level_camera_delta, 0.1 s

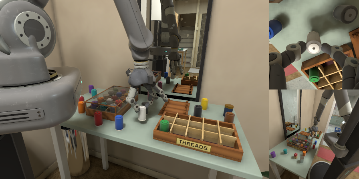R 31 287 613, 3 100 3, 81 -4 58, 30, tips 0 -28 175, 30 112 167, 0 25 177, -30 118 163. Base. Camera 375, 0 32 95, 100 1 0

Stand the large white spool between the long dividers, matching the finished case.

R519457490500500500485t500516495i500497502m500477492r500492506 B500500500
